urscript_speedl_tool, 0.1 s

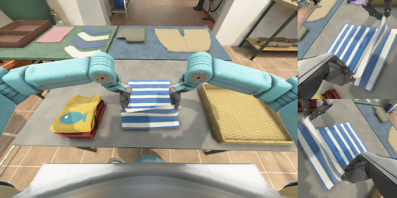R 127 411 238, 13 90 -42, -27 44 86, 0, tips 14 39 125, 22 54 127, 4 51 126. L -116 411 237, -13 90 -42, -27 -44 -86, 0, tips 16 -37 125, 22 -51 126, 3 -47 124. Base. Head 0 56. Camera 1330, 0 83 56, 100 0 0

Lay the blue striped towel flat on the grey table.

speedl(in_tool([-0.019, 0.114, 0.041, -0.05, 0.02, 0.05]), a=5) # right
rq_move(255) # right
set_thumb([0.000, 0.000, 0.000]) # right
set_index([0.000, 0.000, 0.000]) # right
set_middle([0.000, 0.000, 0.000]) # right
speedl(in_tool([-0.037, -0.106, 0.041, -0.04, -0.01, -0.15]), a=5) # left
rq_move(255) # left
set_thumb([0.000, 0.000, 0.000]) # left
set_index([0.000, 0.000, 0.000]) # left
set_middle([0.000, 0.000, 0.000]) # left
set_base([0.000, 0.000, 0.00])
set_head([0.00, 0.00])
